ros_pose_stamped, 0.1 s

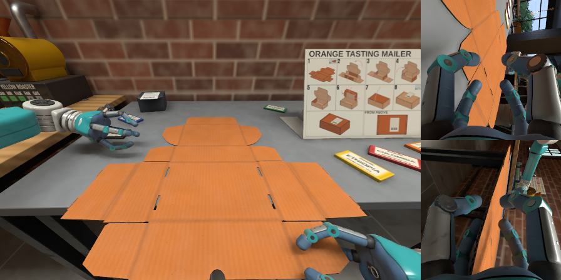R 237 -141 784, 17 96 -21, 70 3 72, 34, tips 0 -24 123, 24 0 123, 0 24 123, -24 0 123. L 505 223 846, -2 -97 -25, 55 -22 81, 40, tips 0 27 123, 27 0 123, 0 -27 123, -26 0 123. Base. Head 0 33. Camera 166 0 1045, 84 0 -54, 0 -100 0
right_pose: {position: {x: 0.2370, y: -0.1414, z: 0.7840}, orientation: {x: -0.348, y: -0.696, z: -0.603, w: 0.176}}
right_gripper: {position: 0.0341}
right_thumb: {thumb_x: 0.0000, thumb_y: -0.0240, thumb_z: 0.1231}
right_index: {index_x: 0.0236, index_y: 0.0000, index_z: 0.1228}
right_middle: {middle_x: 0.0000, middle_y: 0.0235, middle_z: 0.1228}
right_ring: {ring_x: -0.0237, ring_y: 0.0000, ring_z: 0.1230}
left_pose: {position: {x: 0.5055, y: 0.2228, z: 0.8456}, orientation: {x: 0.758, y: 0.220, z: -0.182, w: 0.586}}
left_gripper: {position: 0.0399}
left_thumb: {thumb_x: 0.0000, thumb_y: 0.0267, thumb_z: 0.1235}
left_index: {index_x: 0.0268, index_y: 0.0000, index_z: 0.1233}
left_middle: {middle_x: 0.0000, middle_y: -0.0266, middle_z: 0.1233}
left_ring: {ring_x: -0.0265, ring_y: 0.0000, ring_z: 0.1232}
base: {forward: 0.0000, left: 0.0000, turn_left: 0.000}
head: {pan: 0.001, tilt: 0.574}

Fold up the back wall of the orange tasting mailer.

right_pose: {position: {x: 0.2371, y: -0.1415, z: 0.7840}, orientation: {x: -0.348, y: -0.696, z: -0.603, w: 0.176}}
right_gripper: {position: 0.0295}
right_thumb: {thumb_x: 0.0000, thumb_y: -0.0200, thumb_z: 0.1231}
right_index: {index_x: 0.0206, index_y: 0.0000, index_z: 0.1228}
right_middle: {middle_x: 0.0000, middle_y: 0.0205, middle_z: 0.1228}
right_ring: {ring_x: -0.0197, ring_y: 0.0000, ring_z: 0.1230}
left_pose: {position: {x: 0.5060, y: 0.2228, z: 0.8443}, orientation: {x: 0.758, y: 0.220, z: -0.182, w: 0.586}}
left_gripper: {position: 0.0397}
left_index: {index_x: 0.0271, index_y: 0.0000, index_z: 0.1234}
left_middle: {middle_x: 0.0000, middle_y: -0.0270, middle_z: 0.1234}
left_ring: {ring_x: -0.0274, ring_y: 0.0000, ring_z: 0.1232}
base: {forward: 0.0002, left: 0.0000, turn_left: 0.000}
head: {pan: -0.001, tilt: 0.574}
